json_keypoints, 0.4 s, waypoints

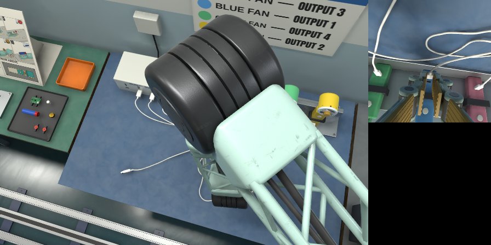R 445 -631 64, -3 -79 -62, 100 -4 0, 11. Base. Camera 480 -255 1060, 15 -31 -94, -97 -21 -9
{"arm": {"points": [448.1, -536.4, 138.1, 429.0, -630.1, 63.9, 460.4, -631.3, 64.0]}, "base": [0.0, 0.0, 0.000]}

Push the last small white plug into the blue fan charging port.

{"arm": {"points": [448.9, -549.3, 137.0, 431.7, -643.1, 62.9, 458.3, -644.3, 63.0]}, "base": [0.0, 0.1, 0.000]}
